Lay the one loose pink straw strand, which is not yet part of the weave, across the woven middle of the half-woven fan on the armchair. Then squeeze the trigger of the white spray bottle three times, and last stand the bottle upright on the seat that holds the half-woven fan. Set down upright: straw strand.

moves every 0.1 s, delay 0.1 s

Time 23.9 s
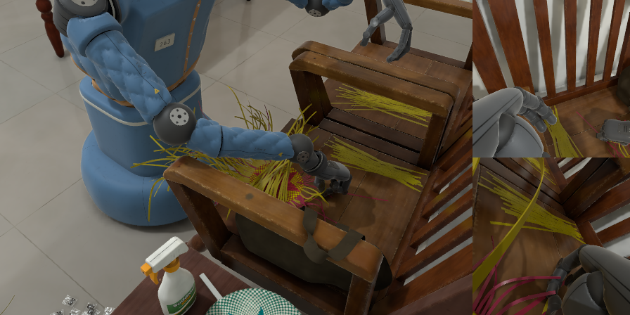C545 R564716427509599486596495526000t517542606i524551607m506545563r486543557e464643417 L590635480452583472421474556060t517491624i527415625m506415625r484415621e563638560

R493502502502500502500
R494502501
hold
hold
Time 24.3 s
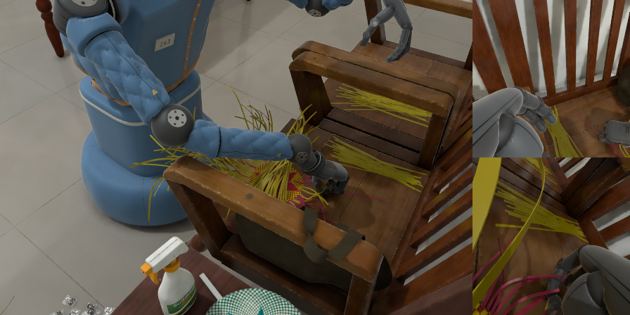C545 R562716428506599488596497526000t517542606i524551607m506545563r486543557e463643416 L590635480452583472421474556060t517491624i527415625m506415625r484415621e563638560

hold
R496500500t502503499i500497499m500499501
R496498500t501498500i500502500m500499505r500498504
R497497500t501493501i501507501m500498508r500498507
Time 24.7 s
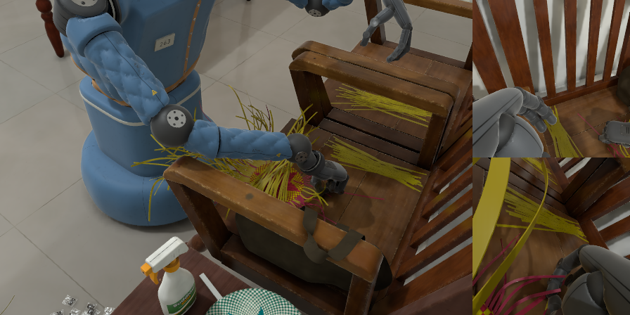C545 R561716428506599489596497526000t517542606i524551607m506545563r486543557e463643416 L590635480452583472421474556060t517491624i527415625m506415625r484415621e563638560

R499496499t500491502i501509502m500500506r500500507
R502492499500501500500t500492502m500500506r500500506
R506489499500503499500t499493501m500500505r500499504
R511486497500505498500t500497500i500501500
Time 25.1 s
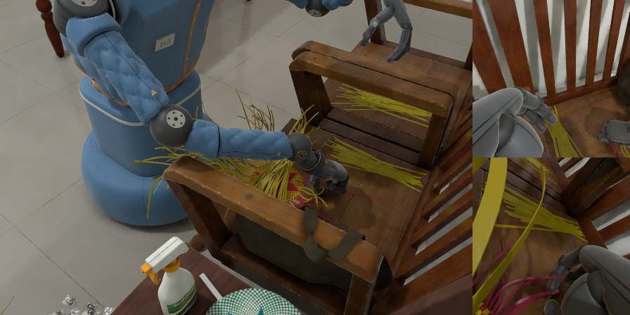C545 R561715428506599488597498526000t517535607i525558609m506544571r487542564e463643416 L590635480452583472421474556060t517491624i527415625m506415625r484415621e563638560

R515485495501507498500t500500499
R518483495502509497500t500502500
R518482495502511495500
R516480495504513494500
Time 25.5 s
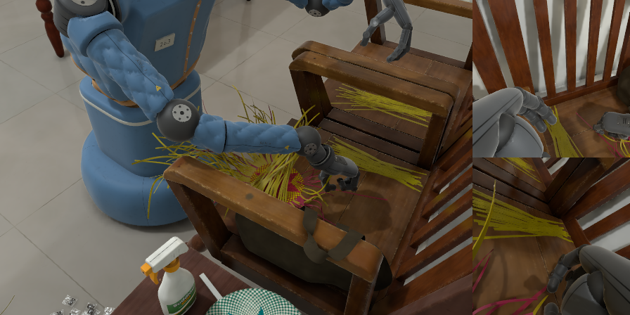C545 R569708426507599489599494515004t517532607i525560609m506544575r487540567e467640418 L590635480452583472421474556060t517491624i527415625m506415625r484415621e563638560

R513479496505514493500
R510482497505515493500e502499502
R508486498506516493500
R506490498505517494500
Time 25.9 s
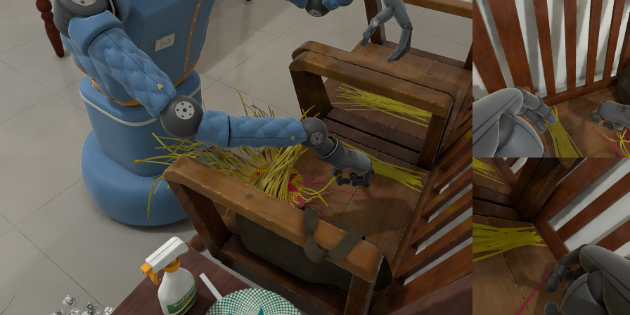C545 R576701424515599494599484493003t517533608i525560609m506544575r487540567e468639419 L590635480452583472421474556060t517491624i527415625m506415625r484415621e563638560

R503495500505517495500
R501500501504517496500
R500504501504518497500
R500505502504518498500e508504517
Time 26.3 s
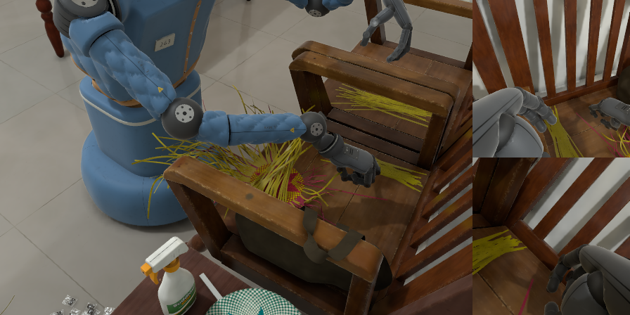C545 R578699423522598496592479466003t517533608i525560609m506544575r487540567e468643422 L590635480452583472421474556060t517491624i527415625m506415625r484415621e563638560

R500505501503518498500e510497514
R500504501503518498500e512493513
R499504501504518498500e513492513
R500502501504516498500e513492514
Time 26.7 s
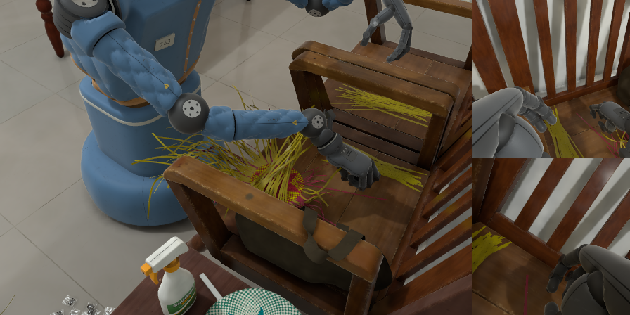C545 R579702424523597496578479441003t517533608i525560609m506544575r487540567e472643428 L590635480452583472421474556060t517491624i527415625m506415625r484415621e563638560

R500502501503513498500
R499501501502509499500e509495512
R498500501501506499500
hold
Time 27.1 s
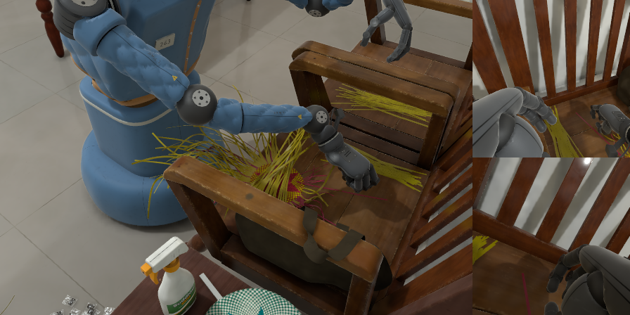C545 R579703424525597496565480426003t517533608i525560609m506544575r487540567e476641432 L590635480452583472421474556060t517491624i527415625m506415625r484415621e563638560

hold
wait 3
R499498500
R500498500
hold
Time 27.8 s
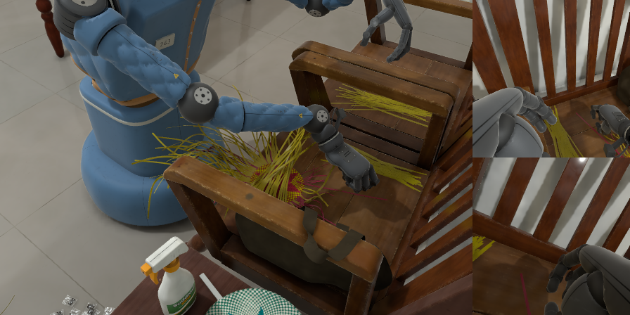C545 R579704424525597495562480424003t517533608i525560609m506544575r487540567e476641433 L590635480452583472421474556060t517491624i527415625m506415625r484415621e563638560

hold
R498498500
hold
Rt512504503i501509504m500500505r500500501
Rt534521500i503539510m500511531r500501518
Rt545538489i506561502m500554549r499523545
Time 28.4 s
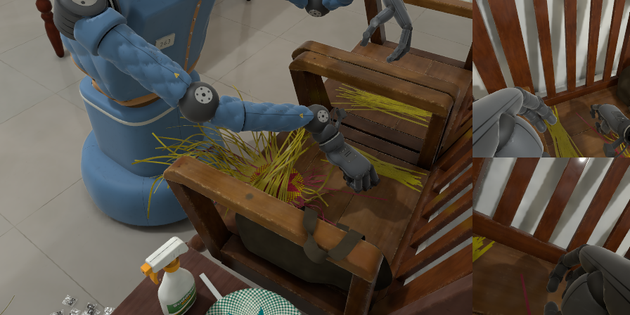C545 R580704424525597495562480424003t520533609i525562610m506543576r487540567e476640433 L590635480452583472421474556060t517491624i527415625m506415625r484415621e563638560

Rt535550474i507566483m500597526r494573545
Rt506552467i505543478m500595492r491599511
Rt493534476r493577484
Rt488517488i500503497m500511492r497525487
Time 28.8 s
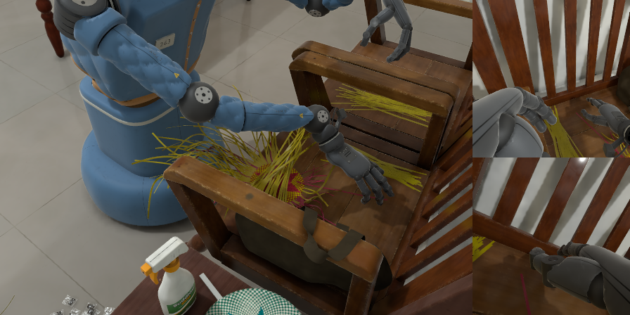C545 R580704424525597495562480424032t569576593i532631607m506618624r484587621e476640433 L590635480452583472421474556060t517491624i527415625m506415625r484415621e563638560

Rt495502500i499489511m500492506r500503497
Rt497488508i495461526m500456520r502480511
Rt491473512i493430526m500414501r506432510
Rt479461508i492422512m500411464r508409477
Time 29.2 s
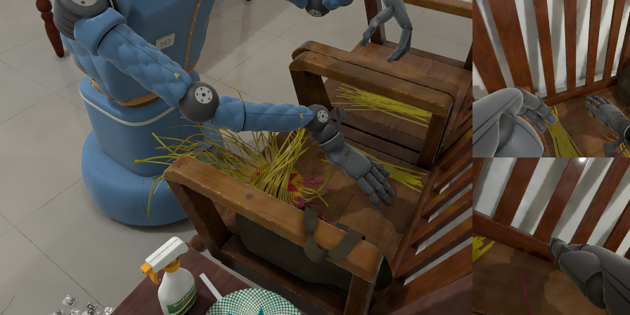C545 R580704424525597495562480424015t559598579i531626612m506633617r479632608e476640433 L590635480452583472421474556060t517491624i527415625m506415625r484415621e563638560

Rt469457498m500445455r505431452
Rt475468494r502473456
Rt486482495m500497491
Rt491493495i500504501m500499494r500500493
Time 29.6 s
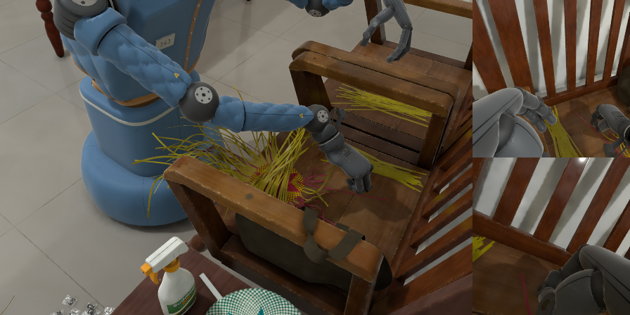C545 R580704424525597495562480424000t535552587i523543622m506544582r487540573e476640433 L590635480452583472421474556060t517491624i527415625m506415625r484415621e563638560

R498499500t492495495i501506502m500500495
R498501501t492494496
R499503501t493495494i501511505
R500506501t493495495i501513507
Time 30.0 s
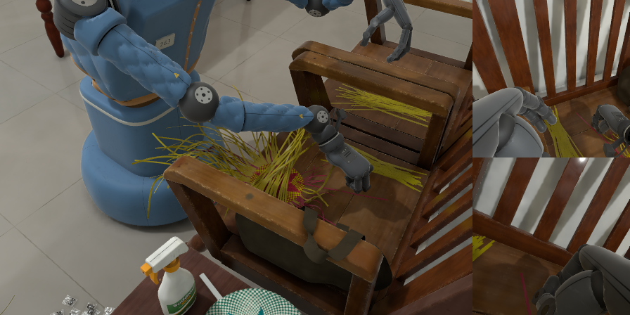C545 R580704424525597495562480424000t535548587i522531616m506544575r487540566e476641434 L590635480452583472421474556060t517491624i527415625m506415625r484415621e563638560

R499510501t493495494i501515508
R499511502t494494495i501513507
R498511502t494494495i501513506
R498508502t494494495
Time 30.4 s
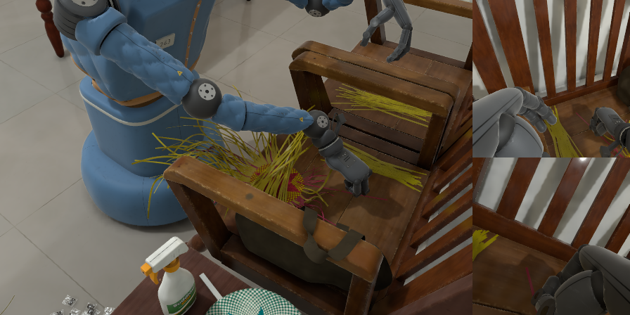C545 R580709425525597495562480424000t535547586i522531615m506544575r487540566e478641439 L590635480452583472421474556060t517491624i527415625m506415625r484415621e563638560

R497505500t495493495i501516508
R497501500t495493496i501518510
R497500500500501500500t496493495i502519510
R498498501
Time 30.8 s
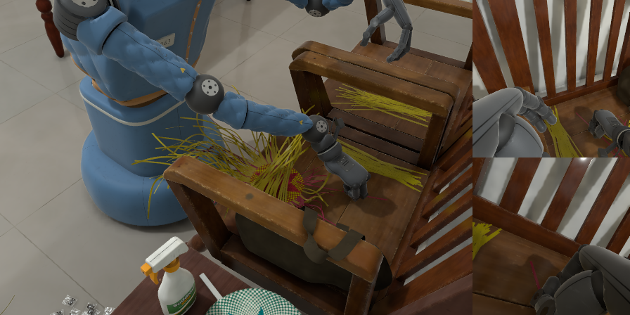C545 R580713425525597495562480424000t536546586i522529614m506544575r487540566e479642442 L590635480452583472421474556060t517491624i527415625m506415625r484415621e563638560

Ri501517508
Rt494494496i501518509
Rt496499498i501510505
Rt497500498i501509504
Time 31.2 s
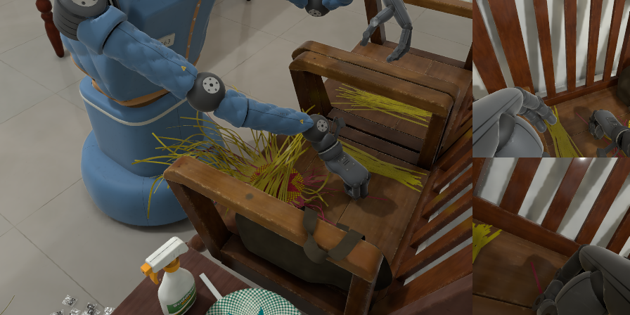C545 R581712426525597495561480424000t532541581i523541620m506544575r487540566e480641444 L590635480453583472421474556060t517491624i527415625m506415625r484415621e563638560

R496496499t497501498
R496493498
R497493497t497502498i500499500
R498495496
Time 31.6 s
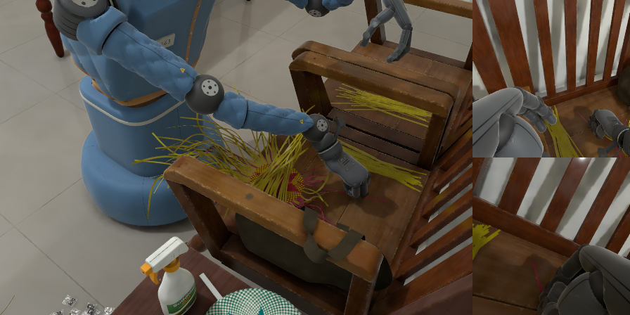C545 R580712425525597495561480423000t528541581i524551624m506544575r487540566e479641441 L590635480452583472421474556060t517491624i527415625m506415625r484415621e563638560

R497499497t498501499i500497499
R497501500t498501499i500498499
R497502501i500499500
R497501500
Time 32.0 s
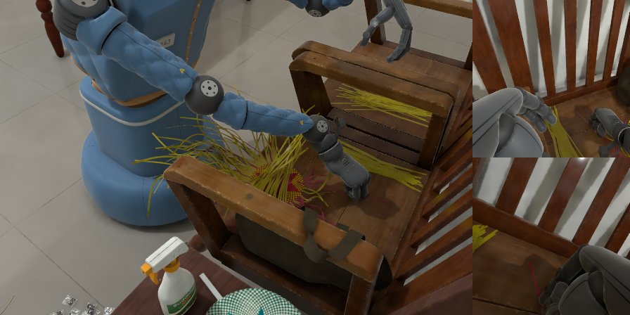C545 R580712424525597495561480423000t525543581i523547623m506544575r487540566e479641442 L590635480452583472421474556060t517491624i527415625m506415625r484415621e563638560

R497500500t499501500i500502501
Ri500501500
hold
hold
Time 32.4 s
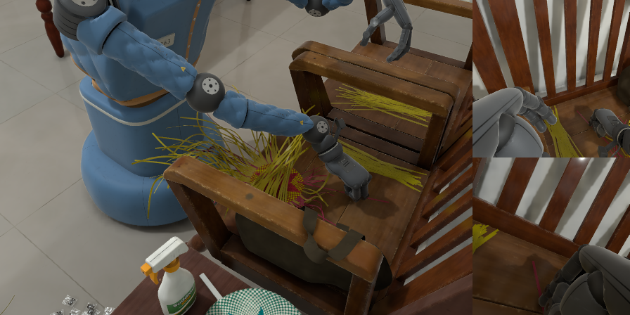C545 R580712424525597495561480424000t523543581i523546623m506544575r487540566e479641443 L590635480452583472421474556060t517491624i527415625m506415625r484415621e563638560

R495500501500500501500
R493499501
R491499502500500502500
R490499502501500503500i500497499
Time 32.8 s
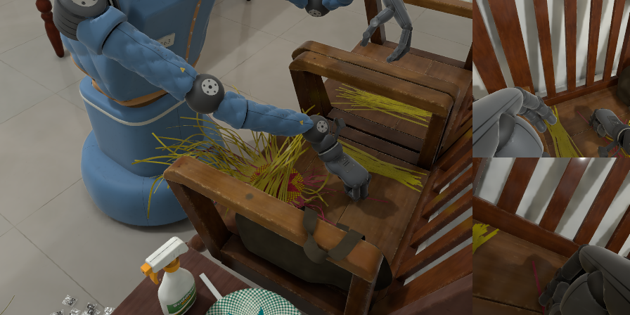C545 R580712424525597495561480424000t523544581i524547624m506544575r487540566e479642441 L590635480452583472421474556060t517491624i527415625m506415625r484415621e563638560

R489499502501500503500
R487499502501500504500e496500490
R486499503501500504500
R486499503501500504500i500501500
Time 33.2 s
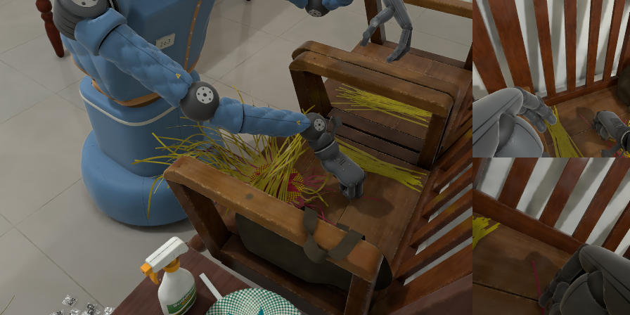C545 R576712425520598496562484424000t523544581i523545623m506544575r487540566e476643436 L590635480452583472421474556060t517491624i527415625m506415625r484415621e563638560

R486499504501500505500
R487499503501500505500i500501500
R487499503501500504500i500498500
R487499503501500504500i500497499e497499494
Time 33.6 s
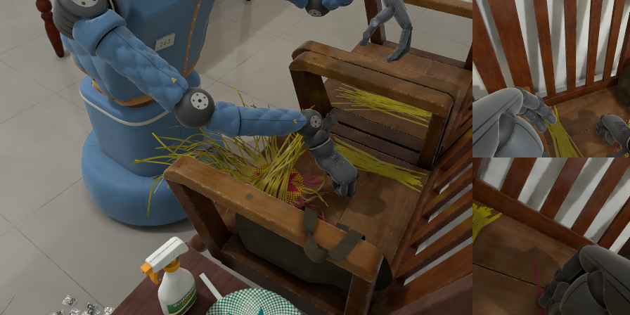C545 R571712427514599497563489423000t523544581i523546623m506544575r487540566e473644432 L590635480452583472421474556060t517491624i527415625m506415625r484415621e563638560

R487499503501500504500i500496498e498498494
R487499503501500505500i500498498
R487499503501500505500
R488499502501500504500i500499499
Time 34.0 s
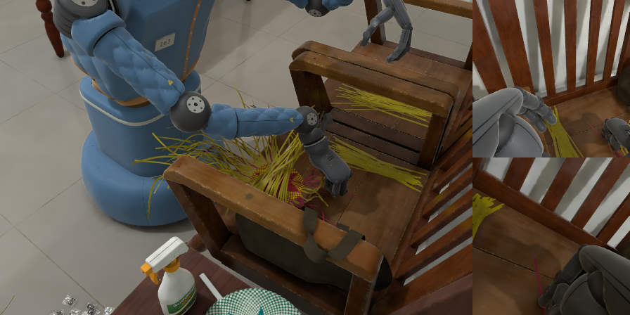C545 R565712428508600498564494423000t523543581i523545623m506544575r487540566e471643428 L590635480452583472421474556060t517491624i527415625m506415625r484415621e563638560

R489499502501500503500i500499499
R491499502501500503500i500499499
R493499502i500500499
R495499501500500501500
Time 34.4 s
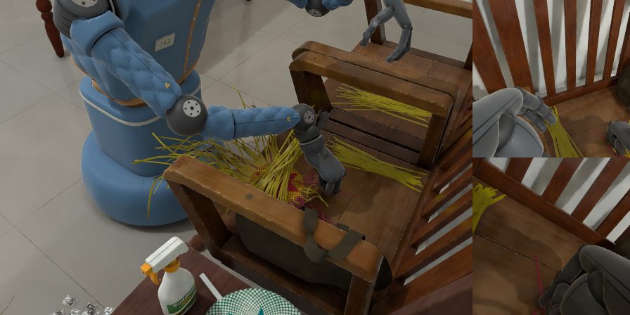C545 R561712429503600500564498423000t523543581i523545623m506544575r487540566e470644426 L590635480452583472421474556060t517491624i527415625m506415625r484415621e563638560

hold
Ri500501500
hold
Ri500501500
R499499500i500501500
R499498500i500502500
R499496500
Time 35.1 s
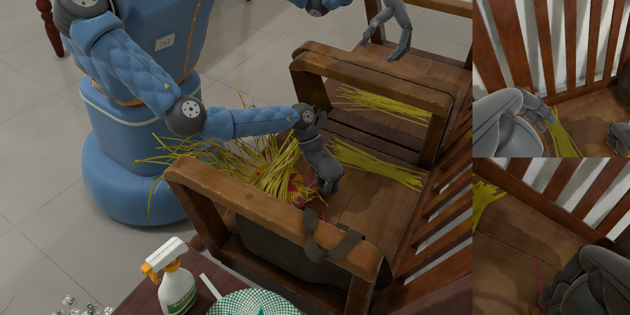C545 R560712430502600500564499423000t523543581i523546623m506544575r487540566e469644425 L590635480452583472421474556060t517491624i527415625m506415625r484415621e563638560

R499495500i500502501
R500495500i500503501
R502494499500500499500i500502500
R506492499500500498500
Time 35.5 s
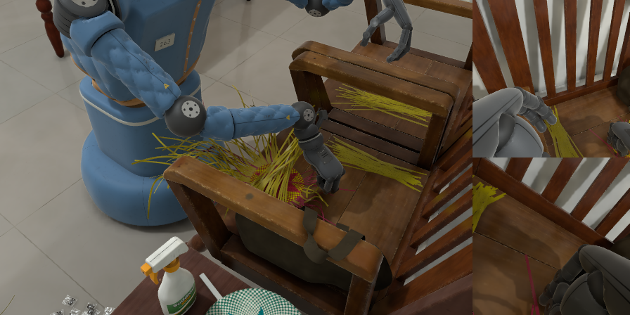C545 R560711430502600500564499423000t523543581i524548624m506544575r487540566e469644425 L590635480452583472421474556060t517491624i527415625m506415625r484415621e563638560

R511491498499500496500
R514491497499500495500
R518494495499500494500
R521496494498500494500
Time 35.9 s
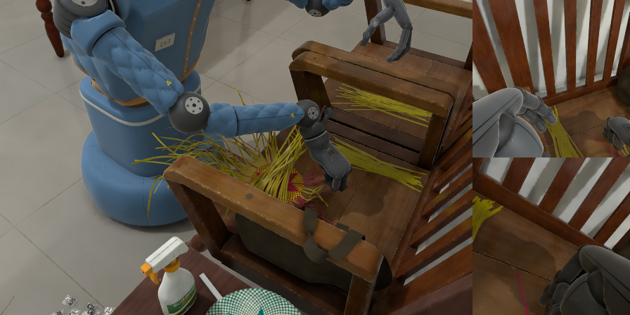C545 R566708428507600499564494423000t523543581i523547624m506544575r487540566e471642426 L590635480452583472421474556060t517491624i527415625m506415625r484415621e563638560

R519498495498500494500
R515500495499500495500
R510501496499500496500i500501500
R506500498
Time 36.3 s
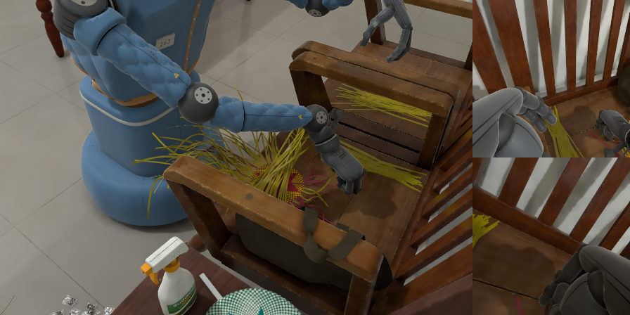C545 R574708426514599497563488423000t523543581i523547624m506544575r487540566e476641433 L590635480452583472421474556060t517491624i527415625m506415625r484415621e563638560

R502500499
R499498500500500499500
hold
hold
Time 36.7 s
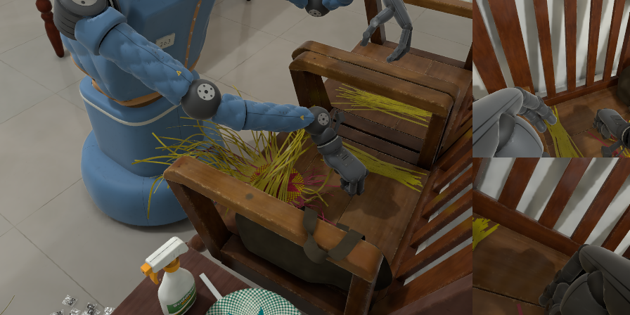C545 R576709425516599496563487423000t523543581i523547624m506544575r487540566e477640436 L590635480452583472421474556060t517491624i527415625m506415625r484415621e563638560

R499499502
R499499505500500499500
R499500508
R500501509500500499500
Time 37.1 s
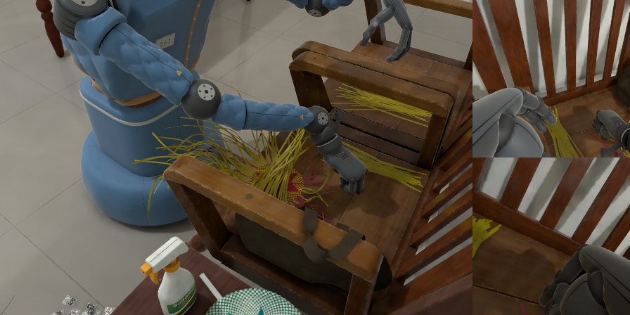C545 R576709427517598496563486423000t523543581i523547624m506544575r487540566e477641436 L590635480452583472421474556060t517491624i527415625m506415625r484415621e563638560

R500501511
R499501511500499499500
R499502508
R499503505500500499500
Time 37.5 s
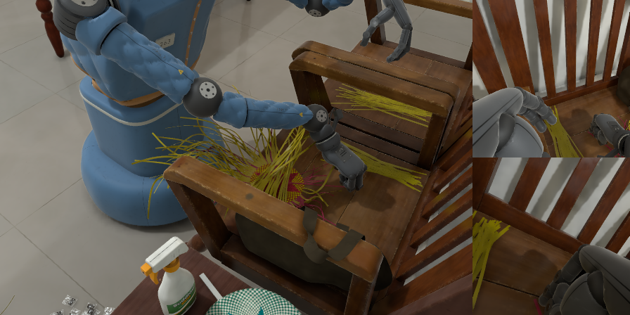C545 R577710431518598496563485424000t523543581i523547624m506544575r487540566e478641439 L590635480452583472421474556060t517491624i527415625m506415625r484415621e563638560

R498503503
R498502501
R498500500
R498500500
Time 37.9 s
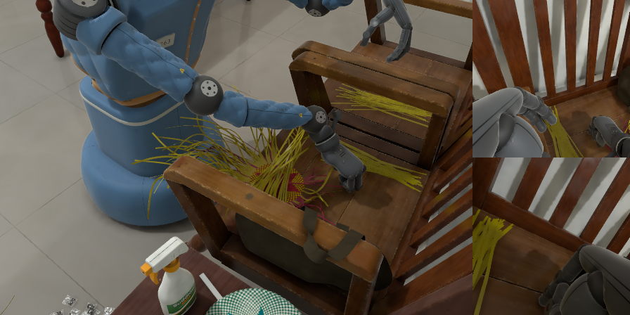C545 R577712432519598496563485424000t523543581i523547624m506544575r487540566e478642442 L590635480452583472421474556060t517491624i527415625m506415625r484415621e563638560

Ri500502501
hold
hold
Ri500501500
hold
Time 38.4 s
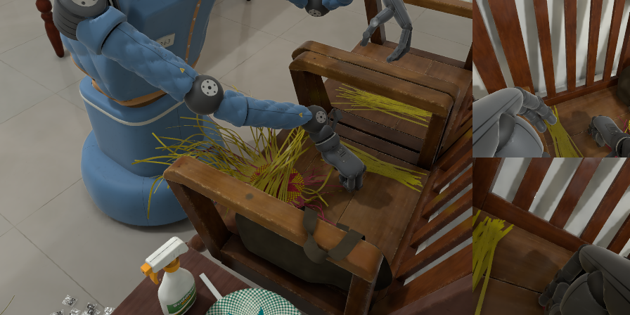C545 R578712432519598496563485424000t523543581i523547624m506544575r487540566e479642442 L590635480452583472421474556060t517491624i527415625m506415625r484415621e563638560

R496501500
R494500500500501501500i500502501
R491500499501501502500i500501500
R489500499501501503500i500501500
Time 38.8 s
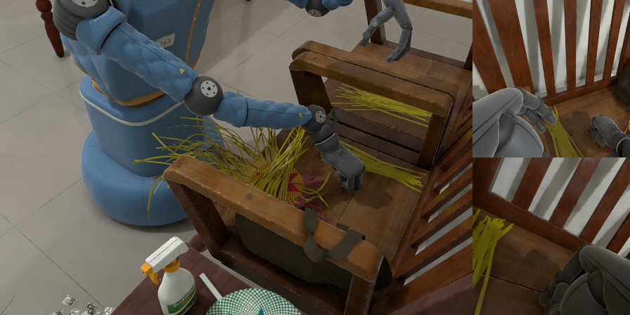C545 R577712432519598496563485424000t523543581i524548624m506544575r487540566e478642441 L590635480452583472421474556060t517491624i527415625m506415625r484415621e563638560

R488500499501502503500e499499494
R487500500501502503500i500502501
R487500499501502504500
R486500499501502504500i500501500
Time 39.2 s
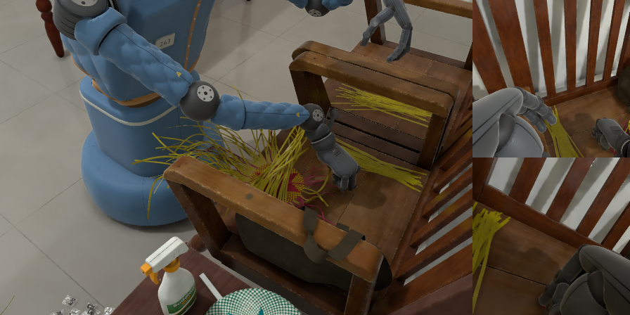C545 R573712432516599497562488422000t523543581i524548624m506544575r487540566e476642437 L590635480452583472421474556060t517491624i527415625m506415625r484415621e563638560

R486501500501501504500
R486501500501501504500i500499500
R486500500501502504500i500501500
R486501499501502504500i500501500
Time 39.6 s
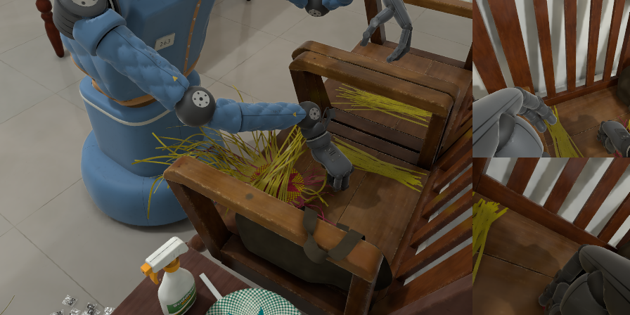C545 R568712433510600498560493421000t523543581i524548624m506544575r487540566e474643433 L590635480452583472421474556060t517491624i527415625m506415625r484415621e563638560

R487501499501502504500i500501500
R487501499501502504500i500501500
R488501499501502503500i500500501
R489501499501501503500i500499500
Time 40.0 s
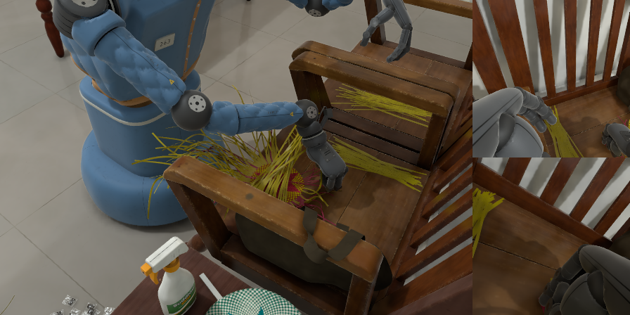C545 R563712432505600499558497419000t523544581i523547623m506544575r487540566e472644430 L590635480452583472421474556060t517491624i527415625m506415625r484415621e563638560

R491501500
R493501500500501502500
hold
hold
